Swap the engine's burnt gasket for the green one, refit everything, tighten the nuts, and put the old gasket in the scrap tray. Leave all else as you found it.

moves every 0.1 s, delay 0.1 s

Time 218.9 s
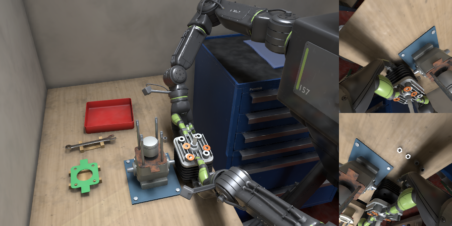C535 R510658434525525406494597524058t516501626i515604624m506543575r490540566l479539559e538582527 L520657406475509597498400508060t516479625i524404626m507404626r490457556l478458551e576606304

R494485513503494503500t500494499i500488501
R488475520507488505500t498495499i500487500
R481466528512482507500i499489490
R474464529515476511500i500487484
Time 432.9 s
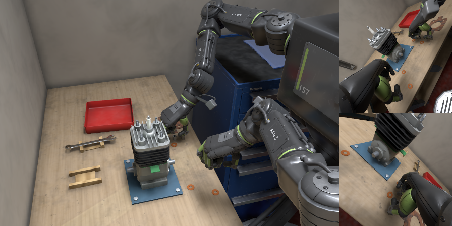C535 R502669452500600499409500458017t517524606i517570608m506544574r490540566l478539560e542586529 L533651399501600500597499477018t517476606i517430607m506457574r490460566l479461560e558587317

R501501499 L502522499e501512503
R501501500 L501521500500501501500
L501521500
L501521499500501500500
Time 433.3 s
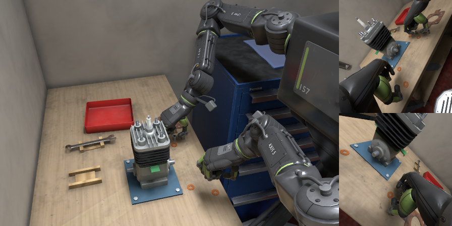C535 R502670452500600499409500458017t517524606i517570608m506544574r490540566l478539560e541586529 L533661399500600500597500475018t517476606i517430607m506457574r490460566l479461560e559593318

L501520499
R501499499 L502516499
L501511499
L501505500e499501502
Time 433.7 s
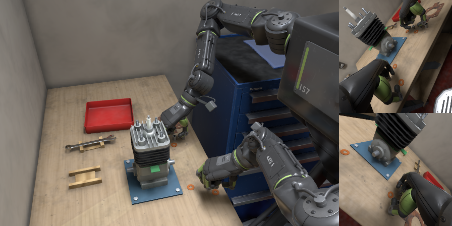C535 R502670452500600499409500458017t517524606i517570608m506544574r490540566l478539560e541586529 L533669399500600500597500474018t517476606i517430607m506457574r490460566l479461560e560600318

L501501500
hold
hold
L501503499
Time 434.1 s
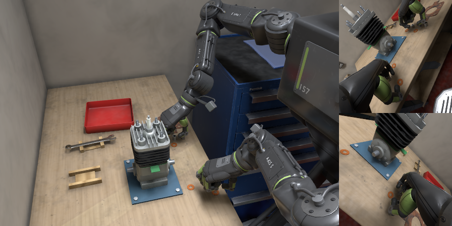C535 R502671452500600499409500458017t517524606i517570608m506544574r490540566l478539560e541586529 L533670399500600500597500474018t517476606i517430607m506457574r490460566l479461560e560600319

L501507499
L502510499
L502511499
L502509499
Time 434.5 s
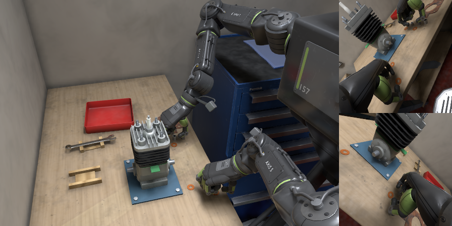C535 R502671452500600499409500458017t517524606i517570608m506544574r490540566l478539560e541586529 L533674399500600500597500474018t517476606i517430607m506457574r490460566l479461560e561602319

L501506499
L501504500
L501502500
L501501500
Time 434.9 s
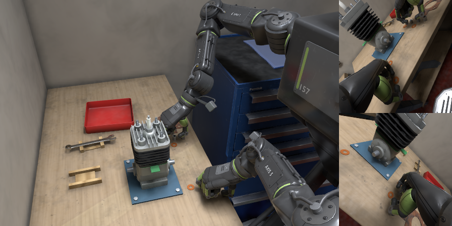C535 R502670452500600499409500458017t517524606i517570608m506544574r490540566l478539560e541586529 L533677399500600500597500474018t517476606i517430607m506457574r490460566l479461560e562604319

Li500500501
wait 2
L502500500500501500500t500495500i500504501
hold
L502501499i500504501
Li500504500
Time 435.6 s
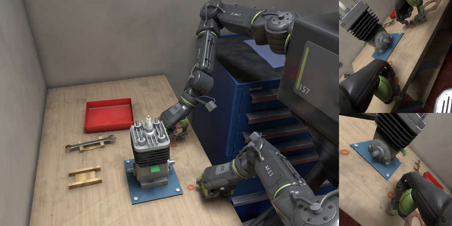C535 R502671452500600499409500458017t517524606i517570608m506544574r490540566l478539560e541586529 L533677399500600500596500474015t517474606i517432607m506457574r490460566l479461560e562605319

Li500504501
Lt500502500i500500501
Lt500499500i500502500m500500499r500500499l500500499
Lt501497499i501504499m500500497r500500497l500500497
Ll501500497
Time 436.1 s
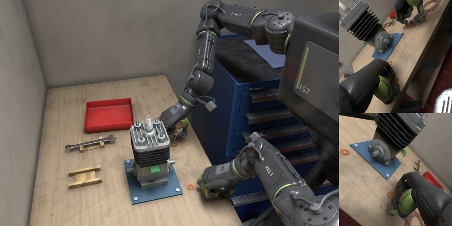C535 R502670452500600499409500458017t517524606i517570608m506544574r490540566l478539560e541586529 L533677399500600500596500473011t517472606i518436607m506457574r490460566l479461560e562605319

Lt501497499m500500497r500500497
Li500503500m500500497r500500497l501499498
Lm500500497l500500498
Lt500497499m500500497r500500497l500500498
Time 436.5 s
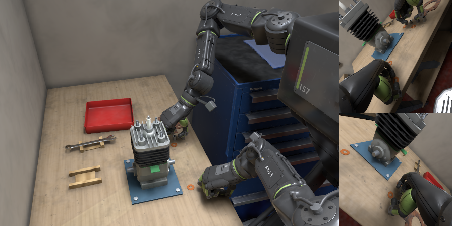C535 R502670452500600499409500458017t517524606i517570608m506544574r490540566l478539560e541586529 L533677399500600500596500473007t518470606i518438607m506457570r490460562l479460557e562605319

Lm500500497l500500498
Lm500500497r500499498l500499498
L501500499
L501499499i501504499m500499498r500499499l500499498
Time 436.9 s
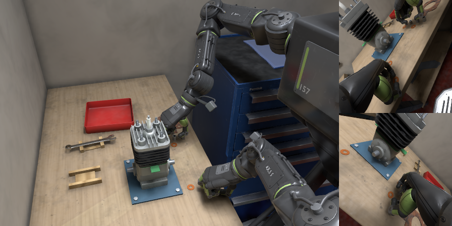C535 R502670452500600499409500458017t517524606i517570608m506544574r490540566l478539560e541586529 L533677399500600500596500473007t518469606i518438607m506456567r490460560l479460554e562605319

L501496499
L501494499r500499499
L501492499e497493501
L501491500
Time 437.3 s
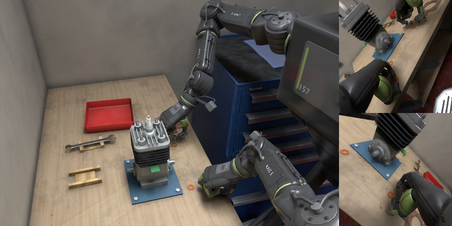C535 R502671452500600499409500458017t517524606i517570608m506544574r490540566l478539560e541586529 L533676399500600500596500473007t518469606i518438608m506455565r490459558l478459552e562604319

L501490500
L501489500
L501490499
L501492499
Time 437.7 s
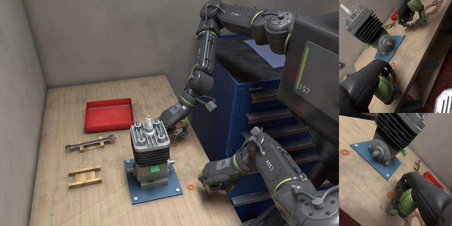C535 R502670452500600499409500458017t517524606i517570608m506544574r490540566l478539560e541586529 L533672399500600500596500474007t518469606i518438608m506455565r490459558l478459552e561601318

L501495499
L501497500
hold
hold
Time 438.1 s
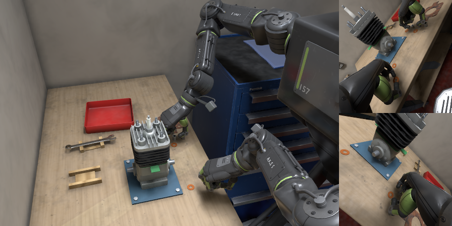C535 R502670452500600499409500458017t517524606i517570608m506544574r490540566l478539560e541586529 L533670399500600500596500474007t518469606i518438608m506455565r490459558l478459552e561600318

hold
L497489496500501500500
L492478492500502500500
L486466488500504500500e500466488
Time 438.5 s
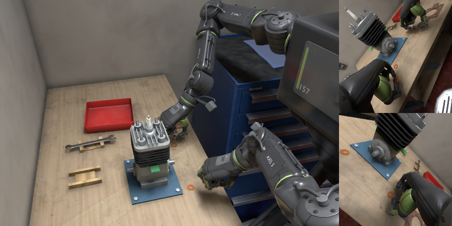C535 R502670452500600499409500458017t517524606i517570608m506544574r490540566l478539560e541586529 L532667398500600500596500473007t518469606i518438608m506455565r490459558l478459552e561598317

L481456486500505500500
L479452484500505500500
L479452484500506500500
L477455487500506500500e508462491
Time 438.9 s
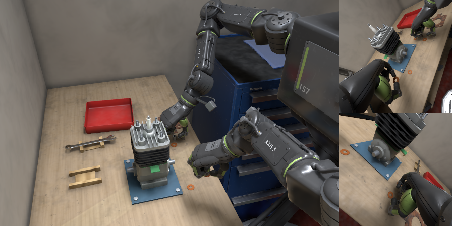C535 R502670452500600499409500458017t517524606i517570608m506544574r490540566l478539560e541586529 L523648392500600500594500465007t518469606i518438608m506455565r490459558l478459552e562582311

L473459490500506500500e505466497
L467465494500506500500e501473503
L462469498501505500500
L461472500501505500500
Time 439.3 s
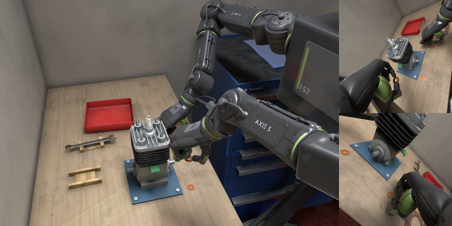C535 R502671452500600499409500458017t517524606i517570608m506544574r490540566l478539560e541586529 L510631388500600500590500457007t518469606i518438608m506455565r490459558l478459552e565567309

L462472501500506501500
L466479506500505500500
L470486513500503500500
L475494522
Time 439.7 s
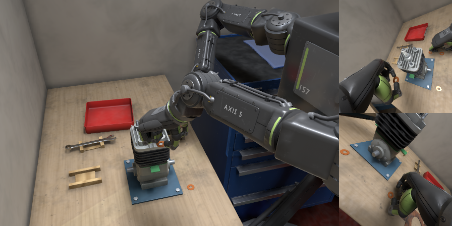C535 R502670452500600499409500458017t517524606i517570608m506544574r490540566l478539560e541586529 L495622390501600500587500451007t518469606i518438608m506455565r490459558l478459552e560564316

L479499528e482502532
L482503528t499499499i500505497r499499499e484503532
L485505523500500501500e487505528
L492507514
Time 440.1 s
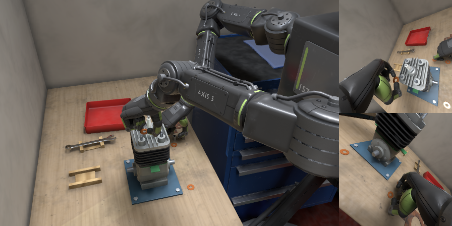C535 R502671452500600499409500458017t517524606i517570608m506544574r490540566l478539560e541586529 L483622402501600500586499449008t518469606i518438608m506455565r490458557l478459552e553565329

L497507505
hold
hold
hold
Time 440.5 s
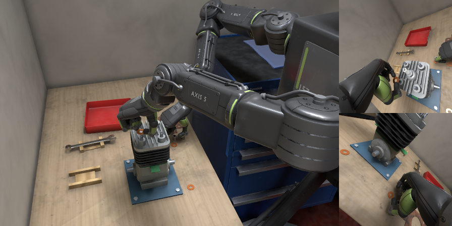C535 R502670452500600499409500458017t517524606i517570608m506544574r490540566l478539560e541586529 L481624405501600500586499449008t517469607i518438607m506455565r490458557l478459552e551567333

hold
L501500500
L501502500
L501503500
L501503500
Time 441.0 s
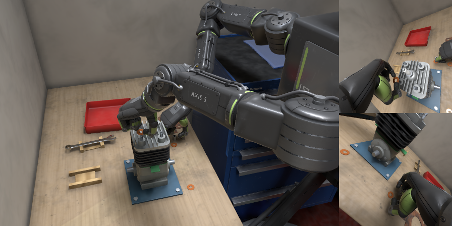C535 R502670452500600499409500458017t517524606i517570608m506544574r490540566l478539560e541586529 L481625405501600500586500449008t517469607i518438607m506455565r490458557l478459552e550567333

L501503500
L501503499
L502503499
L502504499
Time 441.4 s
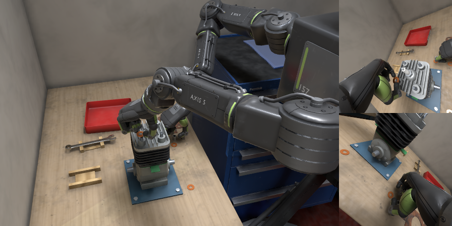C535 R502670452500600499409500458017t517524606i517570608m506544574r490540566l478539560e541586529 L481627405501600500586500449008t517469607i518438607m506455565r490458557l478459552e550568334

L502505499
L501505500
L501503500
L501501499
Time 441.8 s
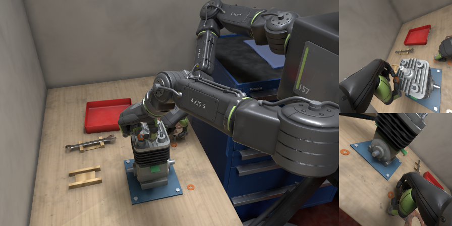C535 R502670452500600499409500458017t517524606i517570608m506544574r490540566l478539560e541586529 L481629405501600500586500449008t517470607i518438607m506455565r490458557l478459552e550570334

L501500499t500497498i501503499
hold
hold
L501499499500501500500t500498499
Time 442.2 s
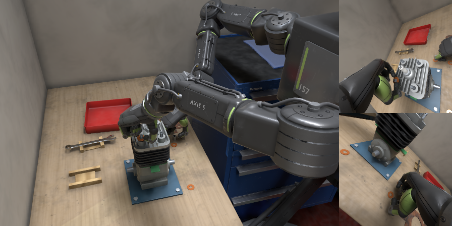C535 R502670452500600499409500458017t517524606i517570608m506544574r490540566l478539560e541586529 L481630405501600500586500450008t517470607i518438607m506455565r490458557l478459552e550570334

Lt500499500i500501500
Lt500501500i500499500
Lt499504500i499497500
L502497500t499506500i499494500
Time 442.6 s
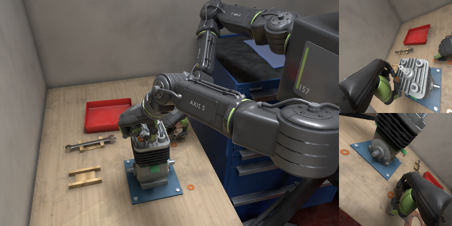C535 R502670452500600499409500458017t517524606i517570608m506544574r490540566l478539560e541586529 L481630405501600500586500449008t518470607i519438607m506455565r490458557l478459552e550570334

L502496500t500506501i499493500m500501504r500501504l500501503
L502493500t500504499m500500506
L502490499m500500506
L502485499t500500499m500500506r500500502l500500502
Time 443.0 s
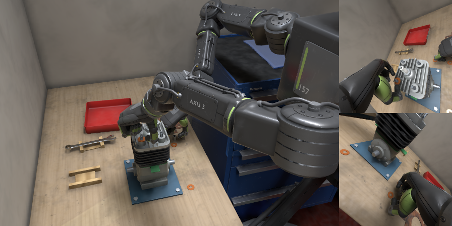C535 R502670452500600499409500458017t517524606i517570608m506544574r490540566l478539560e541586529 L481629405501600500586499449017t517476607i517431607m506456568r490459560l478460554e550570334

L503482498r500500502
L510484493500502501500l501500502
L519487486500505501500r500500502
L528490479499508500500r500500502l501500502e514492472
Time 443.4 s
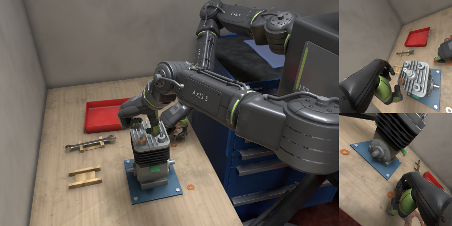C535 R502671452500600499409500458017t517524606i517570608m506544574r490540566l478539560e541586529 L483622404500600500585500448018t517476606i517431607m506456574r490459562l478460556e551567331

L533494475499510500500r500500502e518494467
L535497476499512501500l500500502e519499467
L537501481499515501500r500501501e518504471
L539512491499522501500r500501501l500501501e515512476
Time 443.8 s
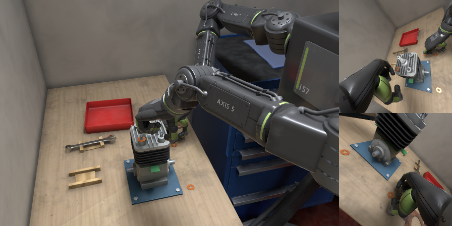C535 R502670452500600499409500458017t517524606i517570608m506544574r490540566l478539560e541586529 L496620394498600499577501436018t517476606i517431607m506456574r490459565l479460558e559564317

L541522502499528501500e510518483
L543527508498531502500
L541529510498532503500
L531533510499528502500
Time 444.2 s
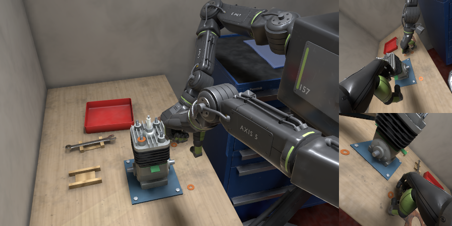C535 R502671452500600499409500458017t517524606i517570608m506544574r490540566l478539560e541586529 L513628393495600498546501411018t517476606i517431607m506456574r490460566l478461559e565571308

L519537511499522501500
L506541512499517501500
L496543512500513502500e490528516
L493543511500510501500
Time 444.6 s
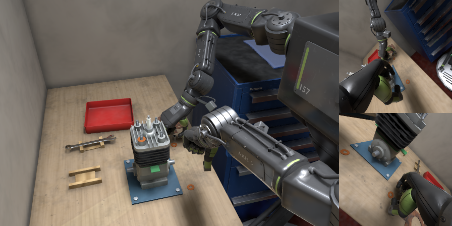C535 R502670452500600499409500458017t517524606i517570608m506544574r490540566l478539560e541586529 L522642398492600499515500401018t517476606i517431607m506456574r490460566l478461559e563584311

L493541510500508501500
L492536508500505501500
L491530505500502501500
L492522503
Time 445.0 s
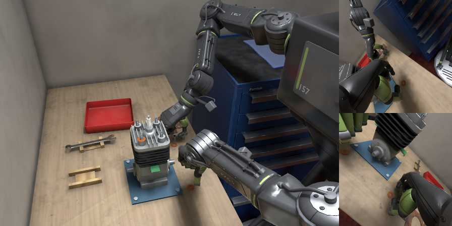C535 R502671452500600499409500458017t517524606i517570608m506544574r490540566l478539560e541586529 L518661403490600500500500400018t517476606i517431607m506456574r490460566l478461559e559596318

L495514502
L498506501
L500501500
hold
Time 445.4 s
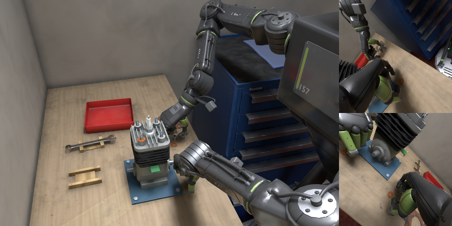C535 R502670452500600499409500458017t517524606i517570608m506544574r490540566l478539560e541586529 L515670405490600500499500400018t517476606i517431607m506456574r490460566l478461559e559602322

hold
L501503499
L502508499
L502510499e500504503
L502510499e500504503
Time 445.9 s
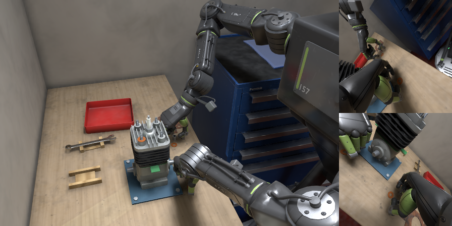C535 R502670452500600499409500458017t517524606i517570608m506544574r490540566l478539560e541586529 L515673405490599500500500400018t517476606i517431607m506456574r490460566l478461559e559603322

L501508499e500505503
L501506499e501506502
L501504499e500503502
L501502499
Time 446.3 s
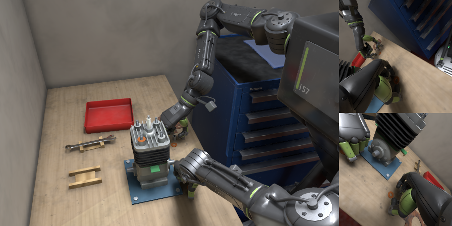C535 R502671452500600499409500458017t517524606i517570608m506544574r490540566l478539560e541586529 L515676404490599500499500400018t517476606i517431607m506456574r490460566l478461559e559605323

L501501499i499499501
hold
hold
Lt500495500i500504501
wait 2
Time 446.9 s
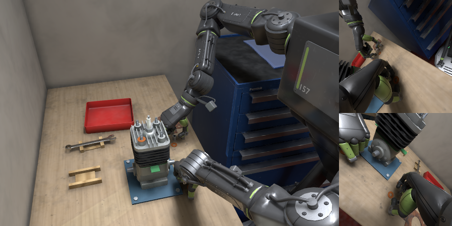C535 R502670452500600499409500458017t517524606i517570608m506544574r490540566l478539560e541586529 L515677405490599501499501400015t517474606i517432607m506456574r490460566l478461559e559605323

Li500504501
Lt500498500i500504501
Lt500502500i500500501
Lt500499499i500502499m500500499r500500499l501500499
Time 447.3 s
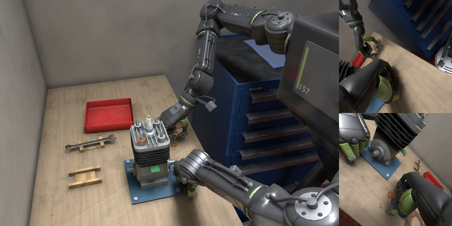C535 R502670452500600499409500458017t517524606i517570608m506544574r490540566l478539560e541586529 L515677405490599501500501400010t517471606i518436607m506456574r490460566l478461559e559605323

Lt501497499i501503499m500500497r500500497l501500497
hold
Li500503500m500500497r500500497
Lt500498499i500503500m500500497r500500497l501499498
Lt500498499i500503500m500500497l501499498
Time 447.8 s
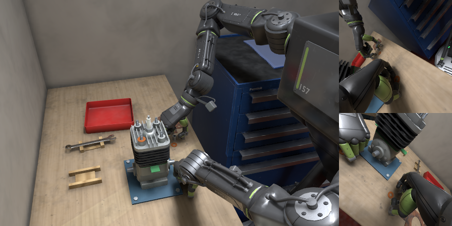C535 R502670452500600499409500458017t517524606i517570608m506544574r490540566l478539560e541586529 L515677405490599501500501400007t518469606i518438606m506456571r490460563l479461557e559605323

Lt500497499i500503500m500500497r500500497l500499498
Li501504499m500500497r500499497l500500498
Lm500500497l500500498
Ll500499498
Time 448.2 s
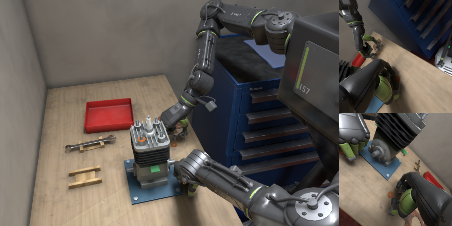C535 R502670452500600499409500458017t517524606i517570608m506544574r490540566l478539560e541586529 L515677404490599501500501400007t518469606i518438607m507456567r490460559l479460554e559605323

Lm500499498r500499499
L502500499
L502499499
L502497499
L501494500
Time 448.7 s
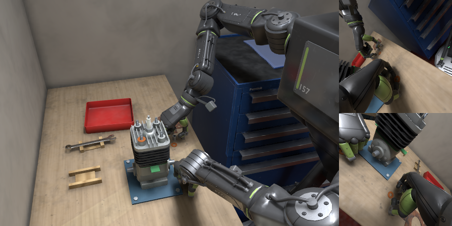C535 R502671452500600499409500458017t517524606i517570608m506544574r490540566l478539560e541586529 L515677404490599500500500400007t518469606i518438607m507455564r490458558l478459552e559605323

L501491500
L501490500
L501490500
L501489500
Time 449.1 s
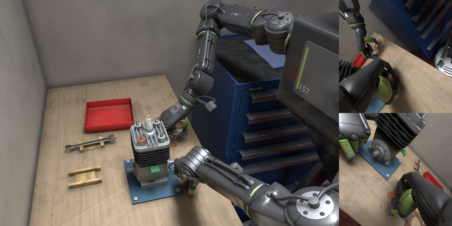C535 R502670452500600499409500458017t517524606i517570608m506544574r490540566l478539560e541586529 L515674404490599500500500400007t518469606i518438607m507455564r490458558l478459552e559603322

L501490499
L501492499
L501494500
hold
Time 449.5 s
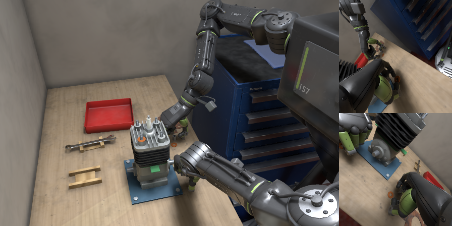C535 R502670452500600499409500458017t517524606i517570608m506544574r490540566l478539560e541586529 L515670404490599500500500400007t518469606i518438607m507455564r490458558l478459552e559601322

hold
hold
L505491498500495500500
L510482497500488500500
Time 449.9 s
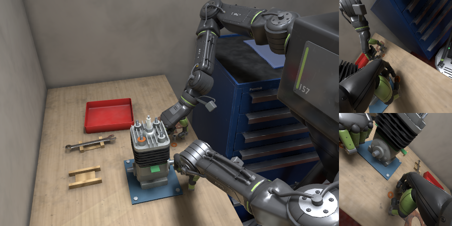C535 R502671452500600499409500458017t517524606i517570608m506544574r490540566l478539560e541586529 L515669404490599500501500400007t518469606i518438607m507455564r490458558l478459552e559601322

L515472495500481500500
L518465495500476500500e509481479
L517462495500472500500e510489482
L514462495500468500500
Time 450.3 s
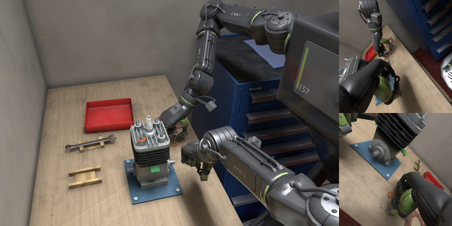C535 R502670452500600499409500458017t517524606i517570608m506544574r490540566l478539560e541586529 L521656402490599496531500405007t518469606i518438607m507455564r490458558l478459552e561593314

L506464495500463500500
L498467496501458500500
L495468497501456500500
L494468496500455500500e481489525
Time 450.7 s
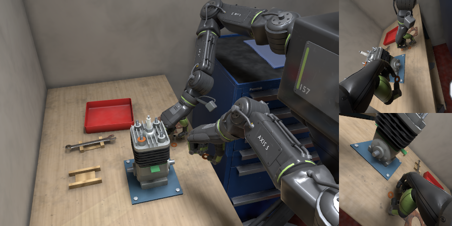C535 R502670452500600499409500458017t517524606i517570608m506544574r490540566l478539560e541586529 L523641400493599492578500437007t518469606i518438607m507455564r490458558l478459552e562590312

L494468496500455499500e478480532
L495469496500455499500e478475537
Re500500500 L493471497499456499500e480468538
L490474499499459499500e484457539
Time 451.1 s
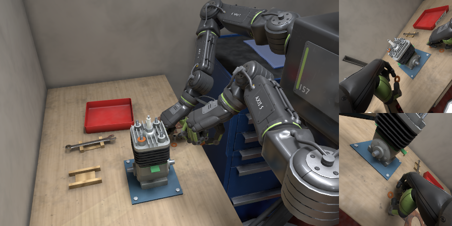C535 R502671452500600499409500458017t517524606i517570608m506544574r490540566l478539560e541586529 L520628398500600491600500500007t518469606i518438607m507455564r490458558l478459552e554583324

L482481504499465500500e488460539
L474490509499471500500e490480539
L469496512500476500500e491497539
L466498514500478500500e492503542
